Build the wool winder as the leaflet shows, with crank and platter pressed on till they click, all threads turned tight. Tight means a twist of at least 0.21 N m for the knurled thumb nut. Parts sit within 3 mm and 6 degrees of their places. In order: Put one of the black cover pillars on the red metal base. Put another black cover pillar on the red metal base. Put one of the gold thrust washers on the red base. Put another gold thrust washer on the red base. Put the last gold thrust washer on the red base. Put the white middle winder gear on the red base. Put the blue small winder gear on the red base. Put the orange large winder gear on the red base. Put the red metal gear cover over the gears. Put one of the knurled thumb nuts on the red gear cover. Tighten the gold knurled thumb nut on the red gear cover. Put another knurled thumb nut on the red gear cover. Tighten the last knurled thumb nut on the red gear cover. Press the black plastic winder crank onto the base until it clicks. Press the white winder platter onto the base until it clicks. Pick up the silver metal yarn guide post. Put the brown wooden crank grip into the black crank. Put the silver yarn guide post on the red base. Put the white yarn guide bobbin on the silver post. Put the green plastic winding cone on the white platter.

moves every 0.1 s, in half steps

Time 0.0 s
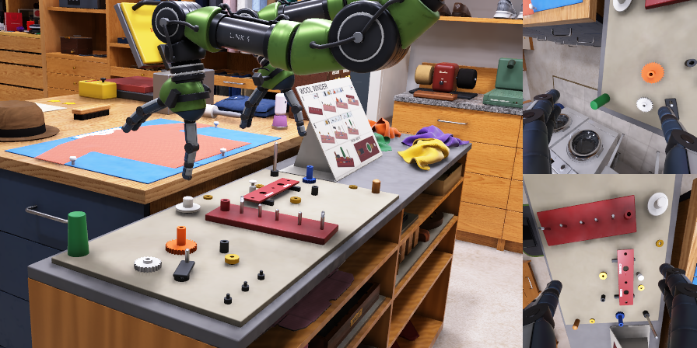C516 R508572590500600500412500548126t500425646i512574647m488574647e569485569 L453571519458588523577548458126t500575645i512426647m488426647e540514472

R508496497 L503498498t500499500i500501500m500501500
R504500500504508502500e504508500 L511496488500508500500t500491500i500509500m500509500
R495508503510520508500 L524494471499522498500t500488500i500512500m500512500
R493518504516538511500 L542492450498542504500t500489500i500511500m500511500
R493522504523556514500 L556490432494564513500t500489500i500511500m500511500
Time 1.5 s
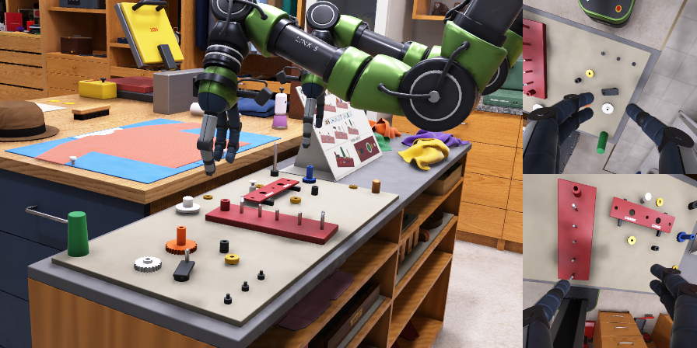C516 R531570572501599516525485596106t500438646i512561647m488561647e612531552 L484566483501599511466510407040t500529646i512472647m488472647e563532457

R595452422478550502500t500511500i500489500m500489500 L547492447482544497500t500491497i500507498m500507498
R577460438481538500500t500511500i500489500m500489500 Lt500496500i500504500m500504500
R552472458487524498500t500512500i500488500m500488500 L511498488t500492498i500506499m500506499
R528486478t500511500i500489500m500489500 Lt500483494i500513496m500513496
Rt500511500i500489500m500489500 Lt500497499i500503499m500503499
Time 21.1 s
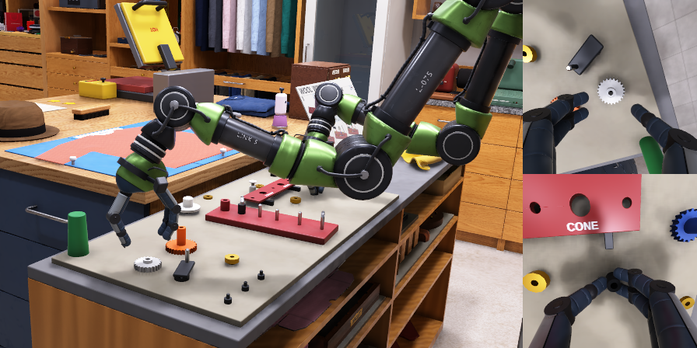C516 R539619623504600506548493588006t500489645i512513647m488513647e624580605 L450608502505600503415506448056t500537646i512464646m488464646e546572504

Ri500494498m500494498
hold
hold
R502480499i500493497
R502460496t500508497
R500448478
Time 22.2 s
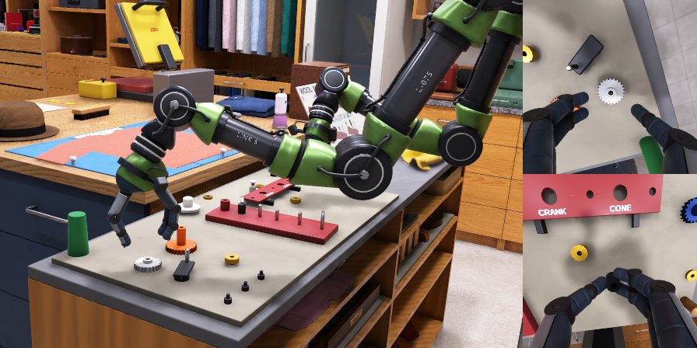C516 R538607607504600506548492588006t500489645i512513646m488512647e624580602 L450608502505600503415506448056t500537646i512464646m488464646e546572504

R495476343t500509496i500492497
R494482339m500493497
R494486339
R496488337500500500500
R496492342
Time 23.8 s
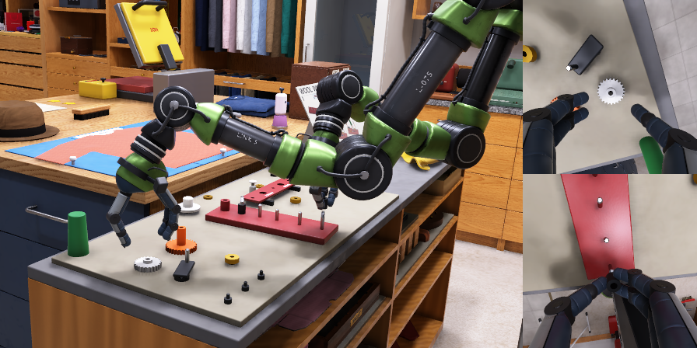C516 R535603547505600508548491587006t500489645i512513646m488512646e616577587 L450608501505600503415506448056t500537646i512464646m488464646e546572504

R503512505498500501500
R504512502
R503512501
R503514501
R503518501
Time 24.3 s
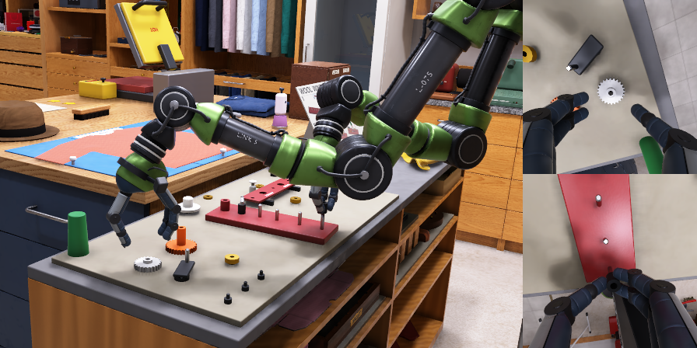C516 R535606548505600507548491588006t500489645i512513646m488512646e617578588 L450608502505600503415506448056t500537646i512464646m488464646e546572504

R503522501
R503528501
R503530501
R503532501
R503528501t500507498i500494498m500494498
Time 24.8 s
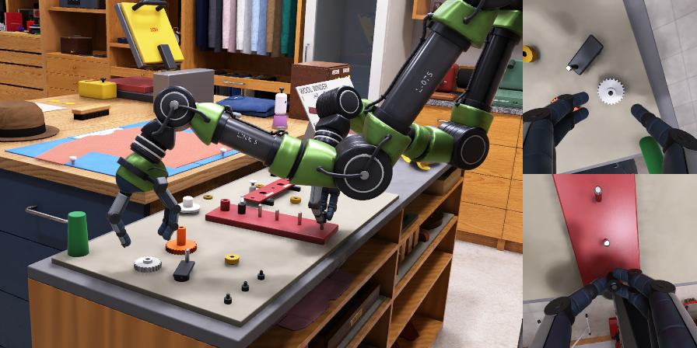C516 R535612548505600507548491588006t500489645i512513646m488512646e619578588 L450608502505600503415506448056t500537646i512464646m488464646e546572504

R503524501t500502499i500498499m500498499
R503518501t500499500i500501500m500501500
Rt500498500i500502500m500502500
Rt500497500i500503500m500503500
Rt500496500i500504500m500504500
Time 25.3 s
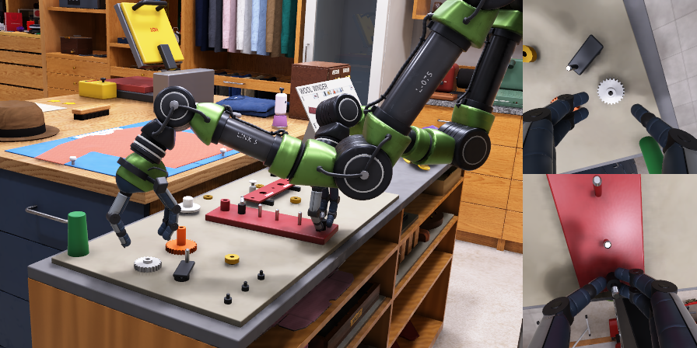C516 R535615548505600507548491588011t500487645i512515646m488514646e620579589 L450608502505600503415506448056t500537646i512464646m488464646e546572504

R501500502t500494500i500505500m500505500
Ri500502500m500503500
Rt500495500
Rt500495500
R503498501
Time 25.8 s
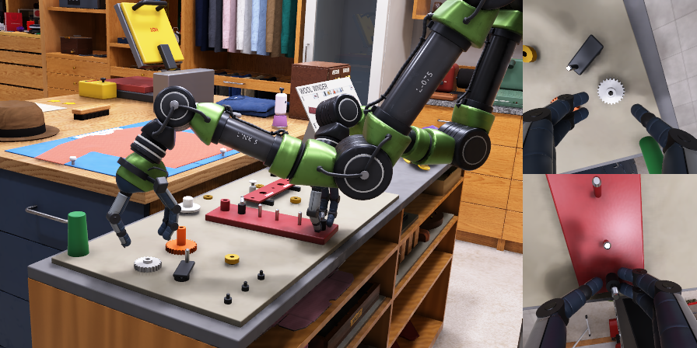C516 R535615548504600507548491588020t500481645i512519646m488518646e620579589 L450608502505600503415506448056t500537646i512464646m488464646e546572504

R503488501
R503476501t500498501
R503464501497500502500t500501501
R503462501495500503500
R503472501495500503500t500502500
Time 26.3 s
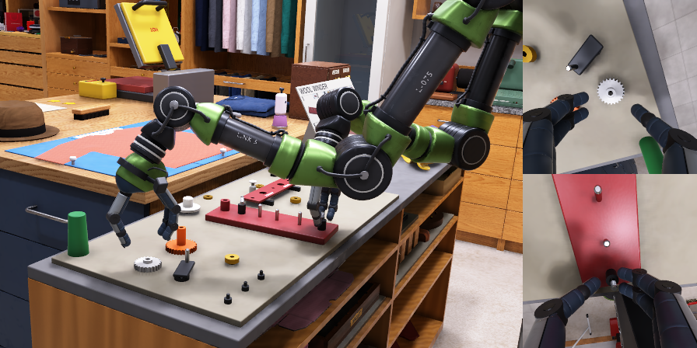C516 R535611548504600506548493588022t500479646i512519646m488518646e619579589 L450608501505600503415506448056t500537646i512464646m488464646e546572504

hold
hold
R503498501
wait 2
Rt500497501i500503501m500503501
Rt500484504i500516504m500516504
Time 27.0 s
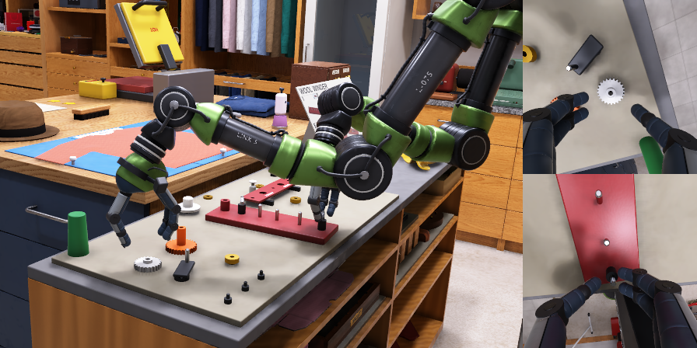C516 R535609548503600505548494588024t500479646i512520647m488520647e619579589 L450608502505600503415506448056t500537646i512464646m488464646e546572504

Rt500466504i500533504m500536504
Rt500455500i500547500m500543501
Rt500460496i500537497m500540496
Ri500526495m500525495
hold
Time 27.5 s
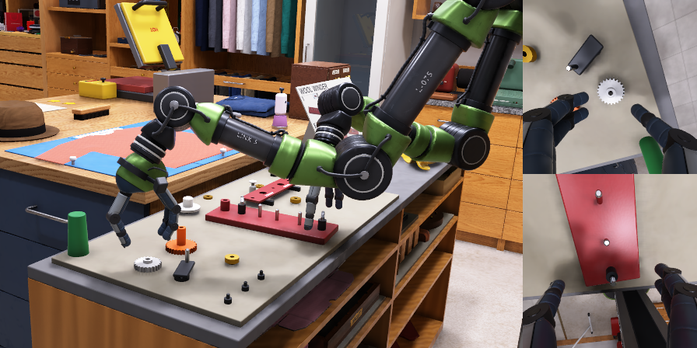C516 R535609548503600505548494588126t500427646i512571648m488571647e619579589 L450608502505600503415506448056t500537646i512464646m488464646e546572504

hold
hold
R503474501500496500500t500508500i500491500m500492500
R502444503498492501500t500511500i500488500m500488500
R499406510498488501500t500511500i500489500m500489500
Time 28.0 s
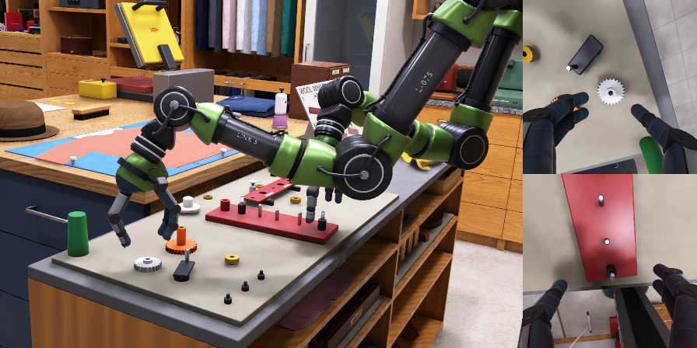C516 R535604548502600504545495589112t500434646i512564647m488564647e618578588 L450608502505600503415506448056t500537646i512464646m488464646e546572504

R497380517498484501500t500510499i500489499m500490499
R493370529498480501500t500510500i500489500m500489500
R488376539500478500500t500510500i500489500m500489500
R484404556500478500500t500511500i500488500m500488500
R476434573500478500500t500511499i500488496m500488497
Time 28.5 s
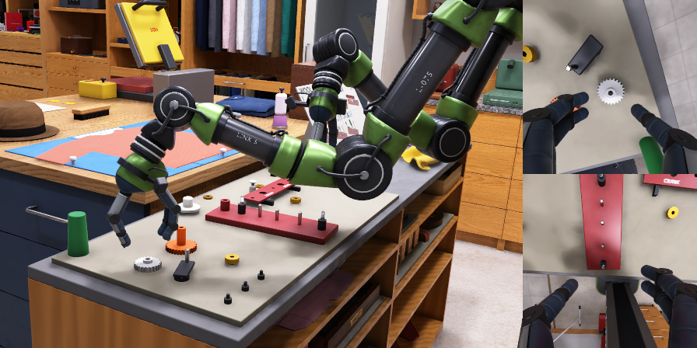C516 R532581555501600504532496595080t500450646i512547647m488548647e607574587 L450608501505600503415506448056t500537646i512464646m488464646e546572504

R468466597497476502500t500511495i500488491m500488492
R461484619496476505500t500512489i500487485m500487486
R456494637492480513500t500513485i500489488m500489487
R452498645489482519500t500511488i500490492m500490491
R451498650489486524500t500510493i500497497m500497496
